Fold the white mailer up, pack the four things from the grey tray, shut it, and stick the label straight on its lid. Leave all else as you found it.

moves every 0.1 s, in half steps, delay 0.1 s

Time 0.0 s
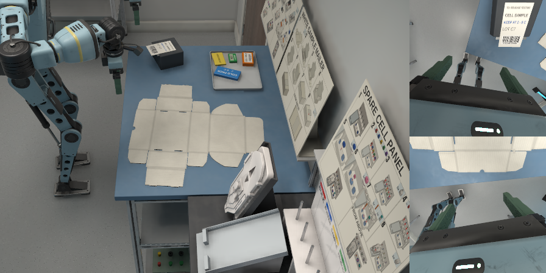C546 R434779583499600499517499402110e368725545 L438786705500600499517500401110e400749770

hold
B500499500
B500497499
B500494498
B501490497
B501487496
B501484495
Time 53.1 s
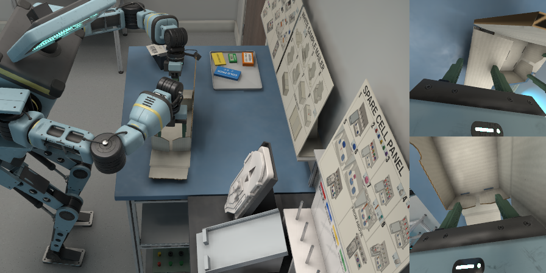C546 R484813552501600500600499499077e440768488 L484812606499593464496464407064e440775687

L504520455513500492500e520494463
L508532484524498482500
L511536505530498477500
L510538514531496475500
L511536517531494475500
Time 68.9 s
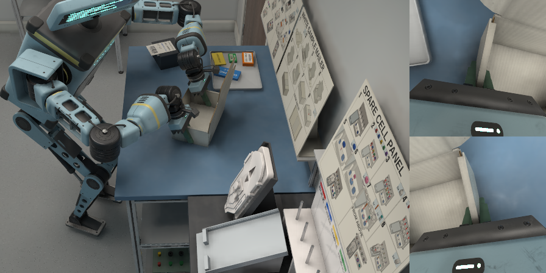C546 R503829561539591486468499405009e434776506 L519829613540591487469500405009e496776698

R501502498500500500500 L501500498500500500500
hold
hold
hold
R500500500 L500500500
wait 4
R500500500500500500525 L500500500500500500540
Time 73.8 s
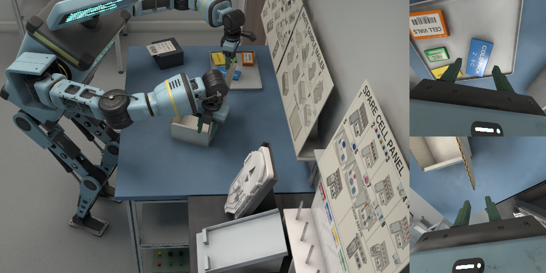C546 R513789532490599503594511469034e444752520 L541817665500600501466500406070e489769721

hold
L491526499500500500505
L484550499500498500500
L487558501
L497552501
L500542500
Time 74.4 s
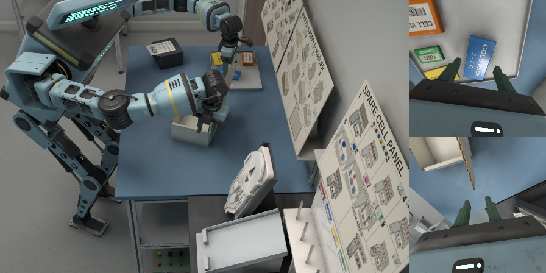C546 R513789532490599503594511469034e444752520 L539826665500600501467500406075e488774723

L500528500
L500514500500500500503
hold
L500506500500500500497
hold
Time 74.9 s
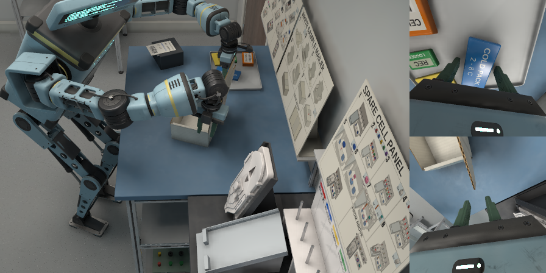C546 R513789532490599503594511469034e444752520 L539831665500600500467500406078e488775723

hold
hold
hold
L500500500500500500480e502492501
L500498500
L500496500
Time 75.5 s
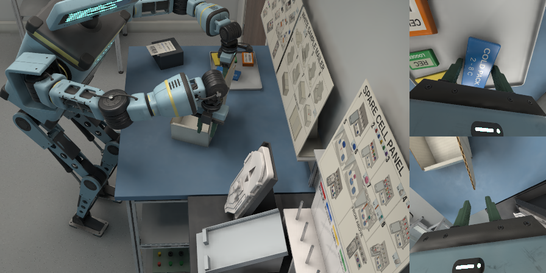C546 R513790532490599503594511469034e444753520 L539831665500600500467500406058e488774723

L500492500500500500492
L500466500
L500434500
L499406497
L496398492
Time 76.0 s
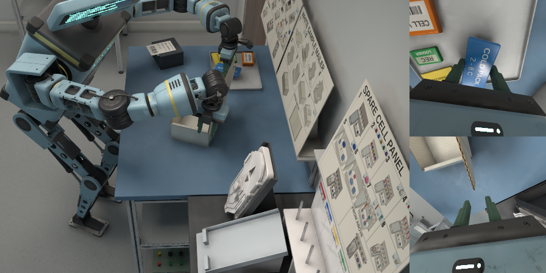C546 R513789532490599503594511469034e444752520 L539821665500600500467500406057e488770723

L481412461e512464474
L465438426e520470456
L456468401e524482442
L450492392e524494439
L449500389e523498429
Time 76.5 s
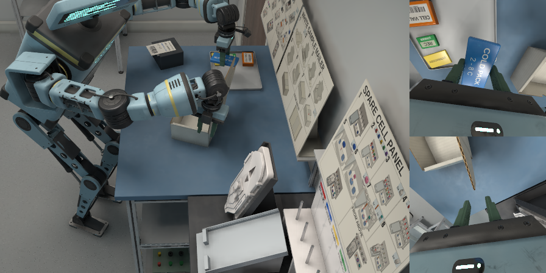C546 R513790532490599503594511469034e444753520 L531804648500600501467501406057e493763711

L448500391e521498422
L450498387e517496417
L452504388e514498411
L453500387e508496405
L456498386500498500500e502494400
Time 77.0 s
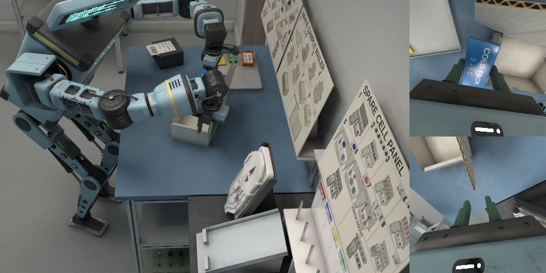C546 R513790532490599503594511469034e444753520 L518804617500600501467501406057e498763688

L458500386e495494396
L460502387e487496393
L461500385e478494392
L463502389e471494392
L472514416e474502420
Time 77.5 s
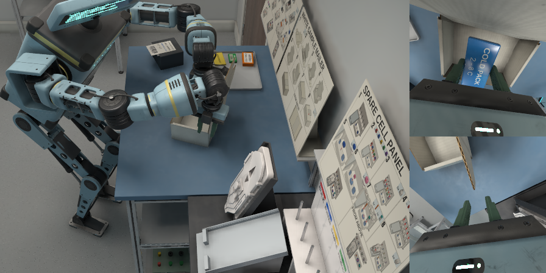C546 R513789532490599503594511469034e444753520 L507805586500600501468501405057e494761658

L482522447
L492520476
L498510492
L501504498
hold
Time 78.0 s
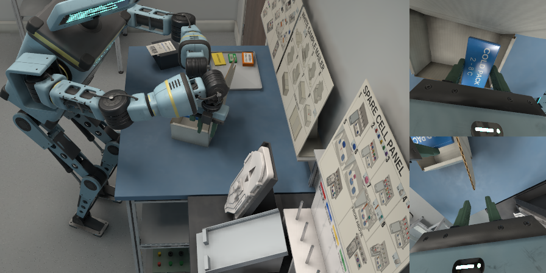C546 R513789532490599503594511469034e444752520 L504808576500600501468501405057e491763651

L500500500
hold
hold
L499530497
L498562496
L499580497500498500500
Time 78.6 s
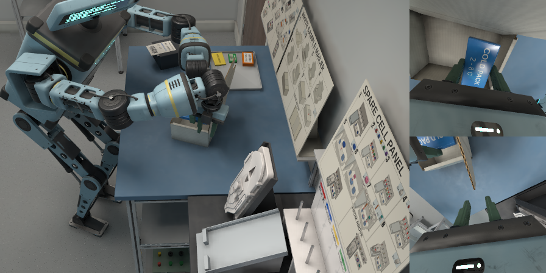C546 R513789532490599503594511469034e444752520 L504815575500600501468501405057e491767651

L501576498
L500562500e499530502
L499542502e501516503
L500526500
L500520500
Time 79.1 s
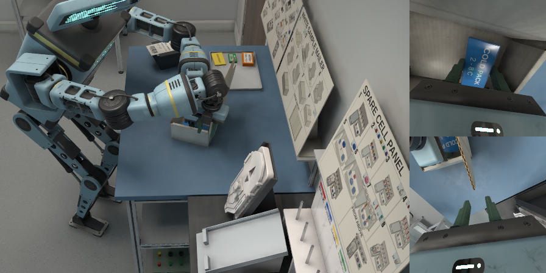C546 R513789532490599503594511469034e444753520 L504830575500600501469501405057e491774651

L500510500
hold
hold
L500500500500500500514
L500492500500500500512
L500460500
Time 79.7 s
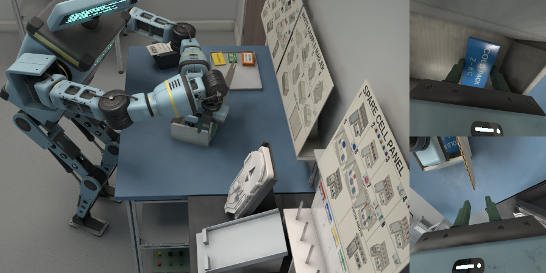C546 R513789532490599503594511469034e444753520 L504831575500600500469500405069e491775651

L500424500
L501396503500502500500
L504388512500504500500e504436505
L520414552500514500500
L536452594502526501500
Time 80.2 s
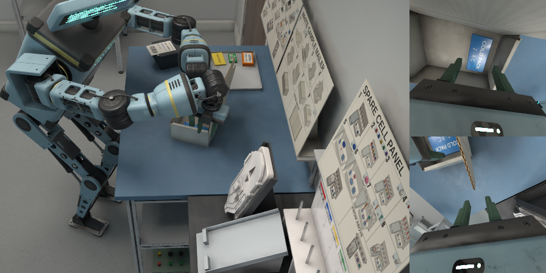C546 R513789532490599503594511469034e444753520 L504808577500600500466500406069e493762656

L544482618502534501500
L545496624500536500500e524502615
L545502627500536500500e516502616
L545500627502536501500e505504614
L545500627502536501500e497506609
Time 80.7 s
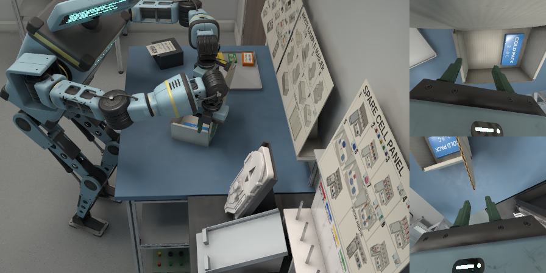C546 R513790532490599503594511469034e444753520 L516804609500600500439500421069e498762687

L547500625502536501500e489506606
L545502624502536501500e483506597
L545500624500536500500e477502595
L545498624500534500500
L544502625503536499500
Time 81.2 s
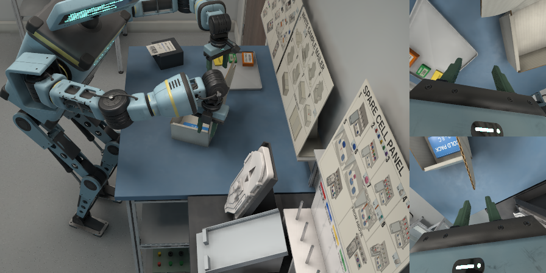C546 R513789532490599503594511469034e444753520 L528804644500600500416500446069e492764714

L546498622501536498500
L547500625500536500500
L547500625502536501500e466496559
L543504623503534499500
L542516614501532498500
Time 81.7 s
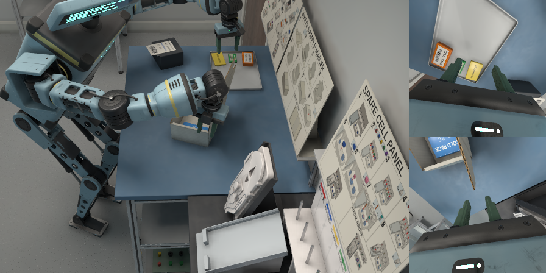C546 R513789532490599503594511469034e444752520 L540804677499600500403499477069e484764730

L535536598500528500500
L523554559501518498500
L508562520
L502544501
L500520500500500500500
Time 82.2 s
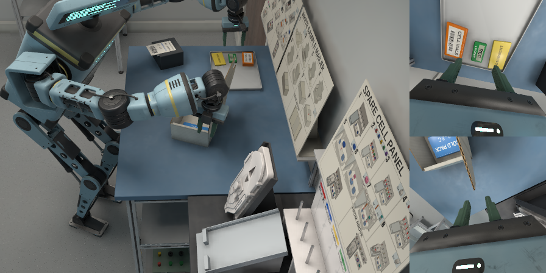C546 R513789532490599503594511469034e444752520 L546816695500600500400500494069e480769735

L500506500
hold
hold
L496524499500500500476
L491548499
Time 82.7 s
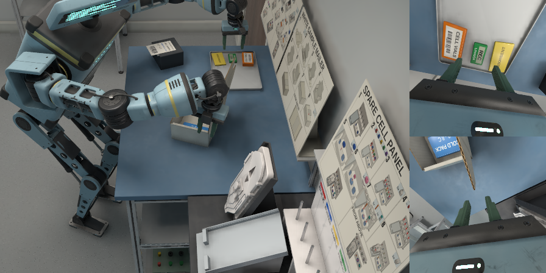C546 R513789532490599503594511469034e444752520 L546817695500600500400500494069e480770735

L493554500
L498546499e498508503
L500534500
L500522500
L497520501
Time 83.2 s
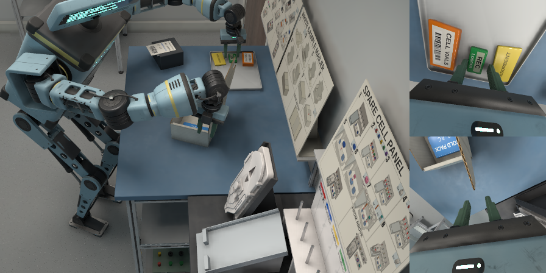C546 R513789532490599503594511469034e444752520 L545828695501600500400501493045e479772736

hold
hold
hold
L500498500500500500485
hold
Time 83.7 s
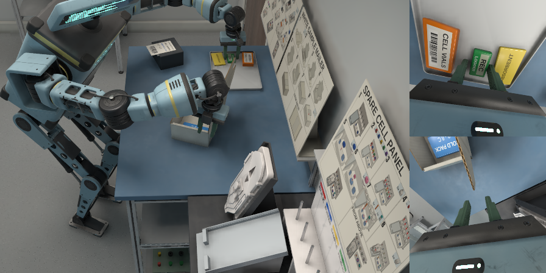C546 R513789532490599503594511469034e444753520 L544831695500600500400500494045e479773736

hold
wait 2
L500500500500500500492
hold
L500478500
L500446500
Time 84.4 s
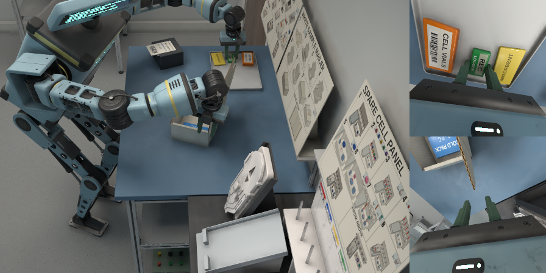C546 R513789532490599503594511469034e444753520 L544829695500600500400500494035e479772736

L499414497
L498396496500498500500
L489406469500490500500
L475430430500480500500e519474474
L465462402502474501500e522484467
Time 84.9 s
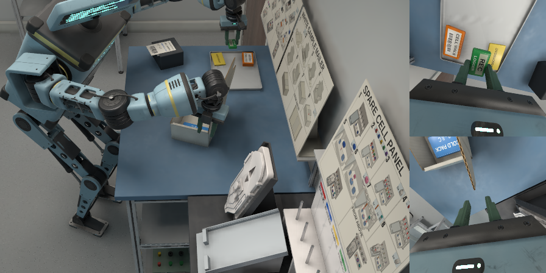C546 R513789532490599503594511469034e444752520 L542806687500600500401500486035e481765733

L459486388501468503500e529492457
L456500382499466502500e531498451
L456502382500466500500e531498443
L456498382498466499500e531498439
L456502382497466501500e531500432
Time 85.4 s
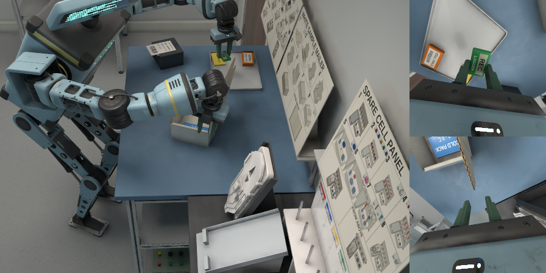C546 R513789532490599503594511469034e444752520 L531804656500600501410501456035e490764719

L456502382499466502500e529502423
L459496381498466499500e527494417
L456502382500466500500e522498413
L456502382499466502500e518500404
L456500382499466502500e512496400
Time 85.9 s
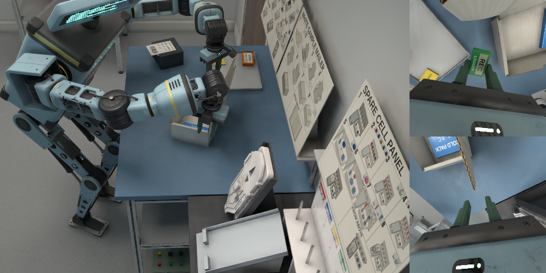C546 R513789532490599503594511469034e444753520 L519804623500600501428500430035e497763696

L456502382498466499500e506494398
L458500383498466499500e498494395
L457500385500466500500e490496392
L458500383498468499500e482492390
L457504385498468499500e474494391
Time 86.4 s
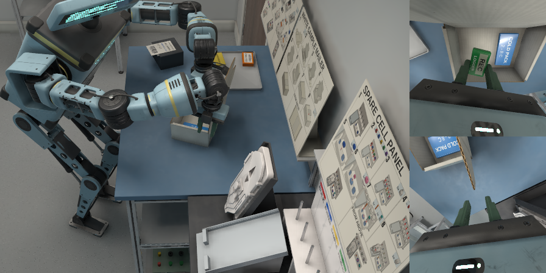C546 R513790532490599503594511469034e444753520 L508805591500600501454501411035e496762666

L465506405498472499500
L476520436498482499500
L487524465497490501500
L496514485
L499506494500498500500
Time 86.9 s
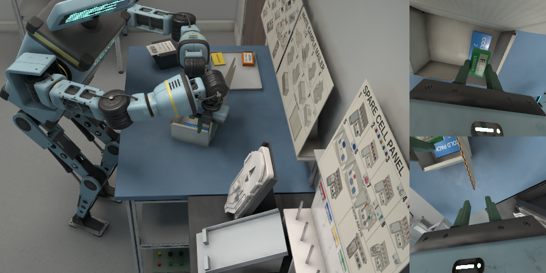C546 R513789532490599503594511469034e444752520 L502809575500600500468500405035e491763651

hold
hold
hold
L499526502
L499552502
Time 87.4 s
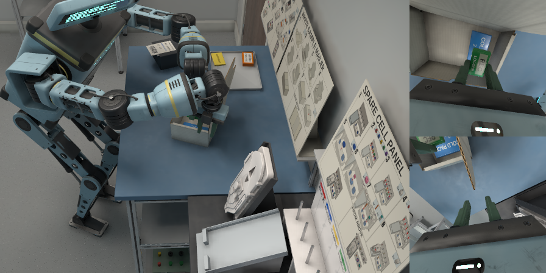C546 R513789532490599503594511469034e444752520 L502811575500600500469500405035e491764651

L499566502
L502566501
L500552500
L499534502e501512506
L500522500
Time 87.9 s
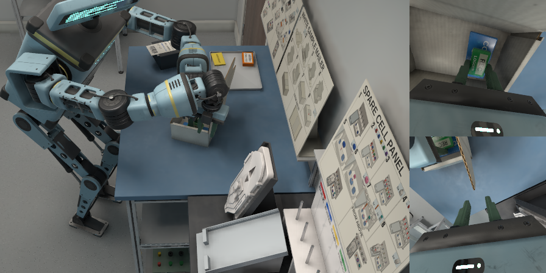C546 R513789532490599503594511469034e444752520 L502826575500600501469500405035e491772652

L500516500
L500510500
hold
hold
L500502500500500500526
L500494500
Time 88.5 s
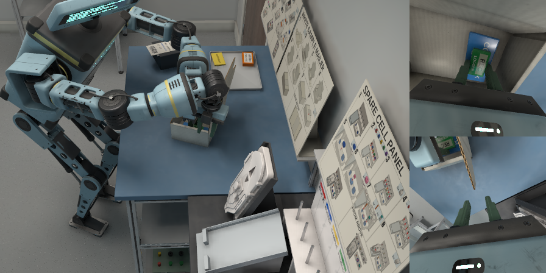C546 R513789532490599503594511469034e444753520 L502827575500600501469500405035e491773652

L500462500
L501424503
L504398512500502500500
L509396530500508500500e509442526
L521430569500520500500e522460568
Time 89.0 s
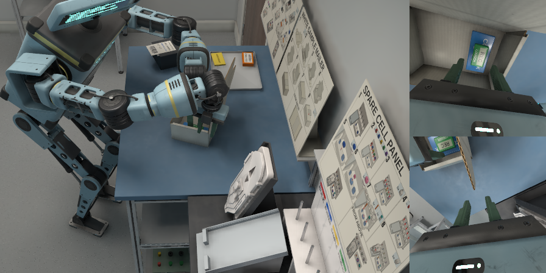C546 R513789532490599503594511469034e444753520 L503810577500600500467500405061e493763654

L532472608500530500500
L537494625502536501500
L539500629502538501500
L537502628502536501500e508508621
L536502630502536501500e498504621
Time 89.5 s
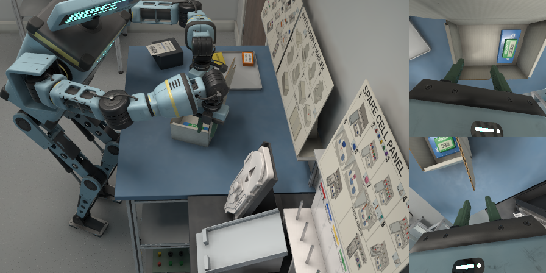C546 R513789532490599503594511469034e444753520 L511804607500600500441500419061e498763685

L536500630502538501500e489504618
L537500628502538501500e481506612
L537502628502536501500e474508608
L537500628500536500500e467502603
L535500627500536500500
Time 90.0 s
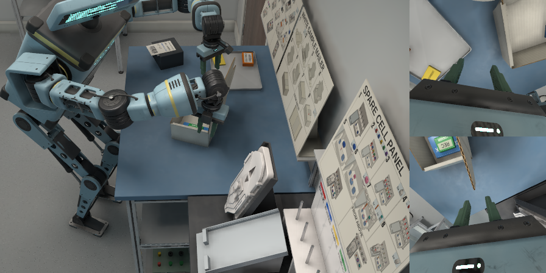C546 R513790532490599503594511469034e444753520 L520804642500600500417500444061e492764716

L537498625501536498500
L537502625503536499500
L537506621502534501500
L529534601502528501500
L523562578501522498500e467516543
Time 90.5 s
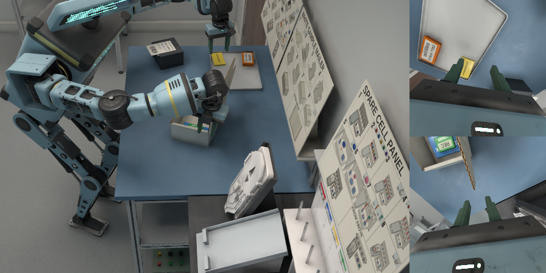C546 R513789532490599503594511469034e444753520 L530805676499600500404499474061e480767735

L513574542501512498500e483514522
L504568512
L500546500
L501518498500500500500
L500506500
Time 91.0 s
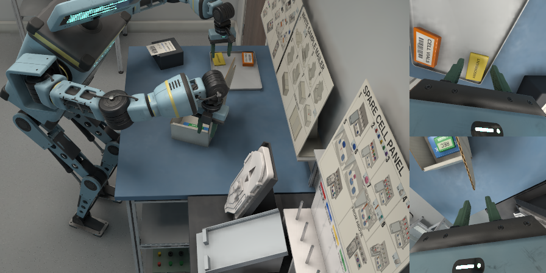C546 R513789532490599503594511469034e444753520 L532821683500600500402500481061e478770738

hold
hold
L503520478500516500500
L505540460500528500500
L503544466500520500500
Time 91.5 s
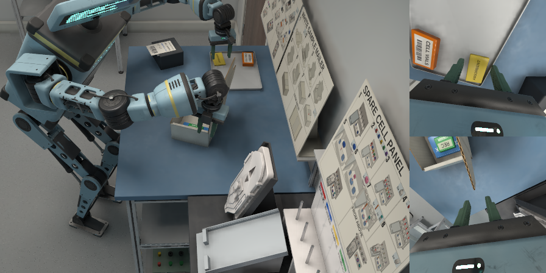C546 R513789532490599503594511469034e444753520 L532824680500600500401500489061e480772736

L502536482
L499522497
L497508505500500500500
L497500515
L497500522
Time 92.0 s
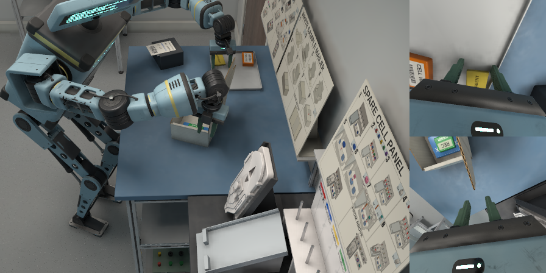C546 R513789532490599503594511469034e444753520 L532831678500600500400500495061e480774735

L498500525
L497500522
L498500513
hold
hold
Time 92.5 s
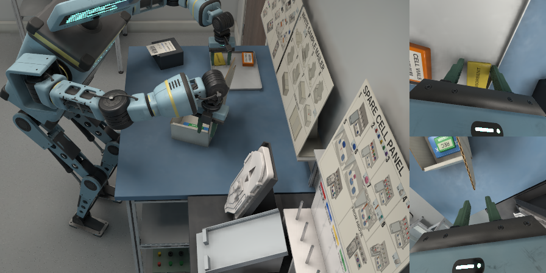C546 R513789532490599503594511469034e444753520 L532830683500600500400500495061e478774738

hold
L500500500500500500485
hold
hold
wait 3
L500482500500500500490
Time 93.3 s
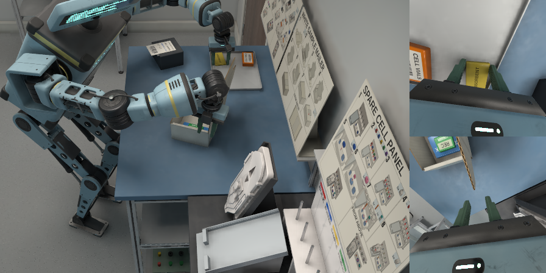C546 R513789532490599503594511469034e444753520 L532831683500600500400500495054e478774738

L500448500
L499414497500500500490
L499392494500498500490e506462494
L493402467500488500490e516464479
L485432425500470500500e536474454
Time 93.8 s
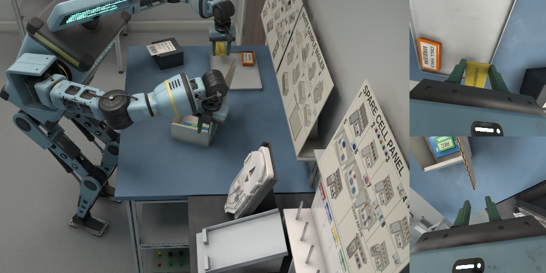C546 R513789532490599503594511469034e444752520 L532811682500600500400500493052e479766736

Re503498499 L480466390502458501500e545486436
L476488378502452501500e547496423
L476496374498450499500e544496416
L473504371497450501500e541500414
L473502371499450502500e537498405
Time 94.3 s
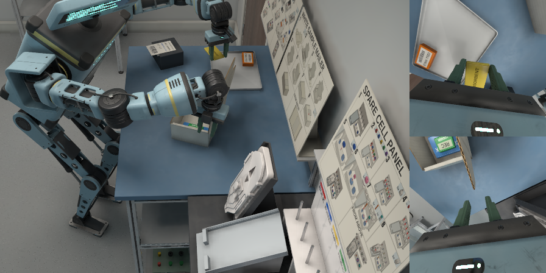C546 R513789532490599503594511469034e444752520 L526804651500600501411500454052e492764715

L475500375500450500500e531496400
L475498372498450499500e523492397
L473502374498450499500
L475500372498450499500
L475502375500450500500
